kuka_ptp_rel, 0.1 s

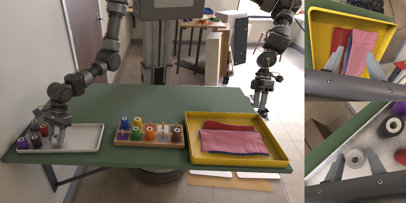R joints 14 12 44 72 2 -69 -3, 450 -640 40, 27 -26 -93, -69 -72 0, 47. L joints 71 40 -104 89 -36 -21 18, 598 252 138, 39 -20 -90, 84 -31 44, 50. Torso joints 945. Base. Camera 1175 -445 664, -79 26 -55, 30 95 1

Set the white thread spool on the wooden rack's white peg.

R: PTP_REL {A1 -0.01, A2 0.27, A3 -0.48, A4 -0.25, A5 0.32, A6 -0.37, A7 0.10}
R: GRIP(44.4)
